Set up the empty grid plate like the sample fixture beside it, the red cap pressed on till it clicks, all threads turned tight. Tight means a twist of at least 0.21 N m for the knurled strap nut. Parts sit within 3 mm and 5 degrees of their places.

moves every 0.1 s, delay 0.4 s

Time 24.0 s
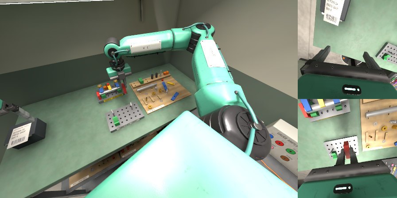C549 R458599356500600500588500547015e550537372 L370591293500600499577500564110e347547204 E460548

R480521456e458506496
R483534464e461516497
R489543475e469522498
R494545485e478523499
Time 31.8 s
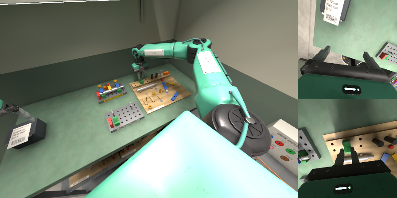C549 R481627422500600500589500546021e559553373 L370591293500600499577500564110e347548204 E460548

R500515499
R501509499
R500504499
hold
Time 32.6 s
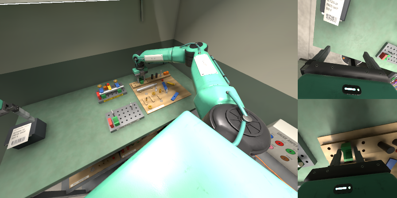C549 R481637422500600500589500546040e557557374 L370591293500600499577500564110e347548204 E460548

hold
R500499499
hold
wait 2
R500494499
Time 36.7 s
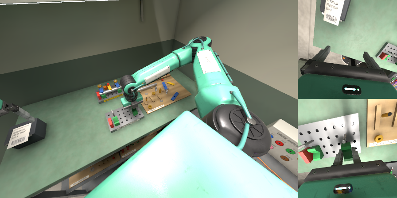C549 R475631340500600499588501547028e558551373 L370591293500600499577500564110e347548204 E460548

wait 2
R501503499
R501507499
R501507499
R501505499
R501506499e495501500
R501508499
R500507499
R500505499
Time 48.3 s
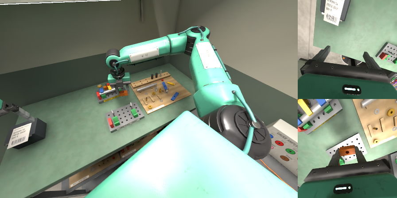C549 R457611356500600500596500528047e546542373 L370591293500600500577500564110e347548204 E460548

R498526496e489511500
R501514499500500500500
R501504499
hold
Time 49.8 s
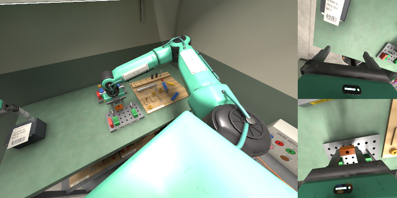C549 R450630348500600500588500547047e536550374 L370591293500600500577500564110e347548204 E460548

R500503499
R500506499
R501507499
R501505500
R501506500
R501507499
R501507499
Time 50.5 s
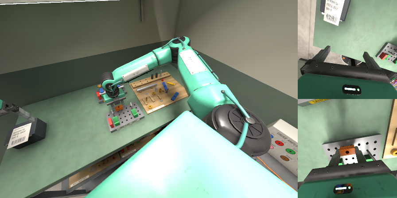C549 R450632348500600500588500547047e535551374 L370591293500600500577500564110e347548204 E460548

R500505500
R500502500
hold
hold
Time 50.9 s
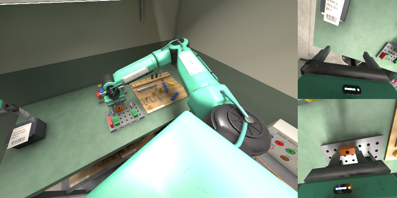C549 R450636348500600500588500547047e535553374 L370591293500600500577500564110e347548204 E460548

hold
R501501500500500500512
hold
hold
R501500499
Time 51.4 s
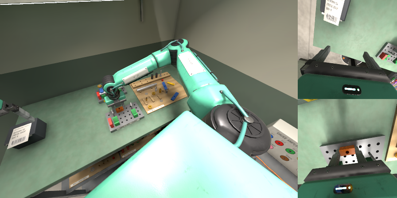C549 R449636348500600500588500547047e535554374 L370591293500600500577500564110e347548204 E460548

R501494499
R501483499
R505472505
R511465515
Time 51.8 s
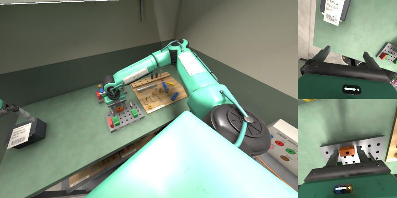C549 R450637348500600500588500547059e535554374 L370591293500600499577500564110e347548204 E460548

R519468527
R526476538e534489499
R531487546e535494498
R532494549
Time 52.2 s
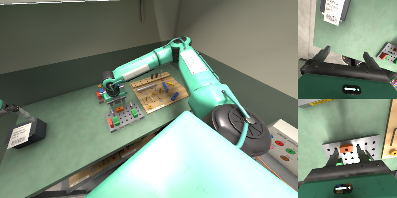C549 R452627351500600500588500547059e539549374 L370591293500600500577500564110e347548204 E460548

R532498548
R532500548
R531500548
R531499547e521502496
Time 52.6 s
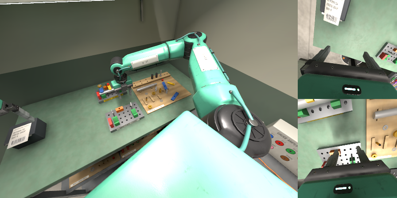C549 R463620369500600500588501547059e554547373 L370590293500600500577500564110e347547204 E460548

R532499547e518501496
R532499548e513502497
R532499548
R531499547
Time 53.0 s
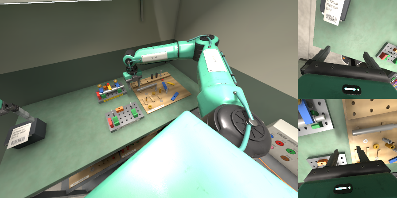C549 R476621389499600499588501547059e566549371 L370591293500600500577500564110e347547204 E460548

R531499547
R531500547
R530500545
R528502542e492502503
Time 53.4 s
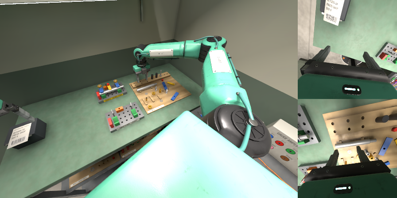C549 R489621409499600499588501547059e573550370 L370591293500600499577500564110e347547204 E460548

R522503533
R514504521
R507504510
hold
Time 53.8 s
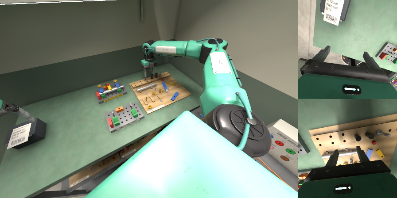C549 R502621429499600499588501547059e573552370 L370591293500600499577500564110e347547204 E460548

R500499500
hold
hold
hold
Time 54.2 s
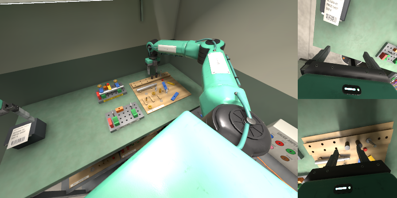C549 R506623435499600500588501547059e572552370 L370591293500600499577500564110e347547203 E460548

hold
R499499497
hold
hold
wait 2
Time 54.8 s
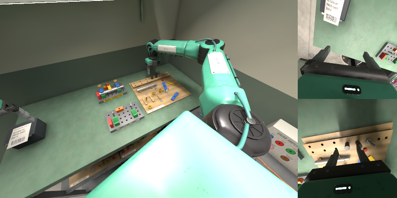C549 R505623435499600500588501547059e572552370 L370591293500600499577500564110e347547203 E460548

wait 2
R501504499500500500473
R501510499
R501515499
R500515499
R500512499
R500507499
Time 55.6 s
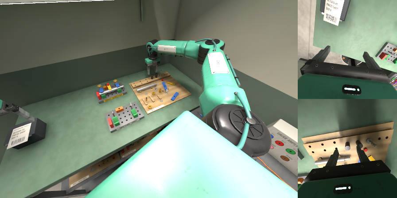C549 R505625435499600500588501547045e571553370 L370591293500600499577500564110e347547204 E460548

R501503498
hold
hold
hold
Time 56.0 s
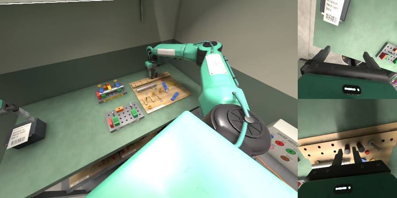C549 R505631435499600500588501547032e571555371 L370591293500600499577500564110e347547203 E460548

hold
R500499499500500500468
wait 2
R500498499
hold
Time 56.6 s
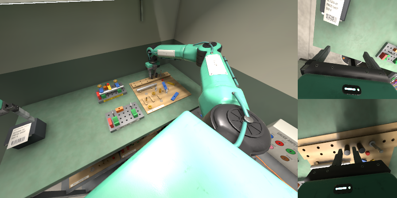C549 R506632435499600500588501547032e571556371 L370591293500600499577500564110e347547204 E460548

hold
R500493498
R500485498
R498475496
R495468492
R488467482
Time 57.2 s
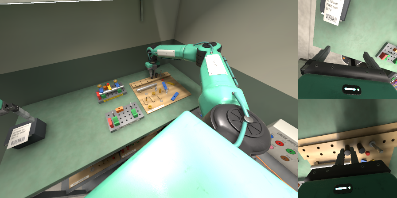C549 R505632435499600500588501547019e571555370 L370591293500600499577500564110e347547203 E460548

R479473469e500486499
R472481459
R468489454
R467495453
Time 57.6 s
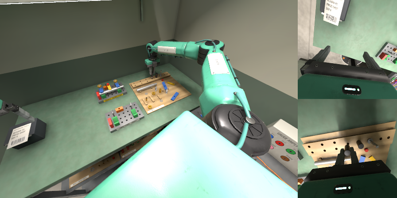C549 R504621433499600500588501547019e573552370 L370591293500600499577500564110e347547203 E460548

R468497453
R468497453
R468498453e483495504
R467498453e478495505
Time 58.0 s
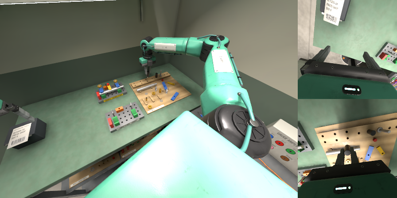C549 R492615416500600500588500547019e572548370 L370591293500600499577500564110e347547204 E460548

R468498454e476495505
R468498454e474497505
R468498454e472495504
R468498453
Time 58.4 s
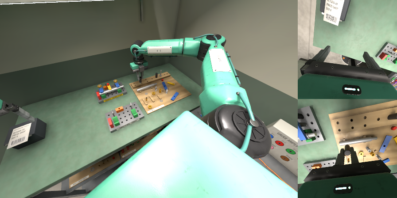C549 R479615397500600500588500547019e566546371 L370591293500600499577500564110e347547204 E460548

R468497453
R468497453
R468498454
R469501454e460497500
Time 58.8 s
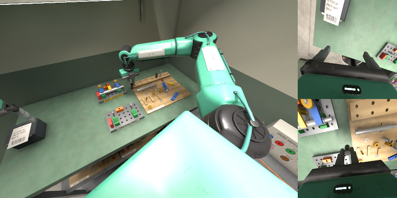C549 R465614378500600500588500547019e556544373 L370590293500600499577500564110e347547204 E460548

R469505454e457498498
R472512459e460501497
R478522466
R486524478
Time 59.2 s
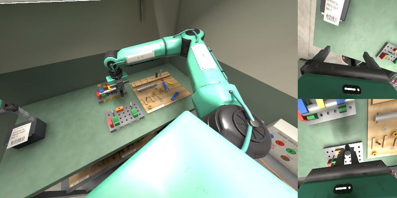C549 R451614359500600500588500547019e540543374 L370590293500600499577500564110e347547204 E460548

R494520490500500501500
R499512497
hold
hold
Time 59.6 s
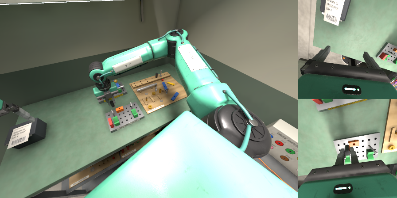C549 R441621344500600500588500547019e526546373 L370591293500600500577500564110e347548204 E460548

R501499500
hold
hold
R502499500
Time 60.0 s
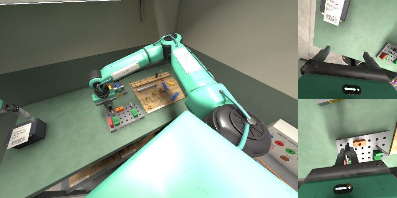C549 R439626342499600500588501547019e525547373 L370591293500600500577500564110e347548204 E460548

R503499500
hold
R502499500
R501499500
hold
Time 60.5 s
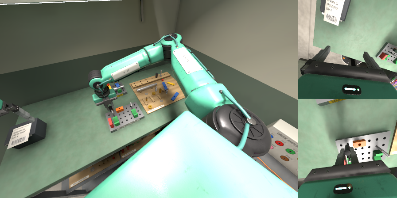C549 R440626342499600500588501547019e525548373 L370591293500600500577500564110e347548204 E460548

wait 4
R502503499
R502507499
R502507499
R501506500
R501506500
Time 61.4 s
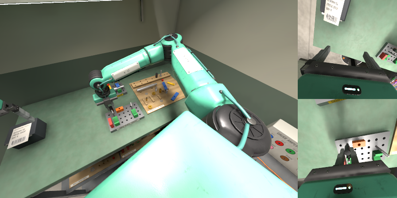C549 R440626343499600500588501547019e525548373 L370591293500600500577500564110e347548204 E460548

R501508499
R501507499
R501506499
R501503499
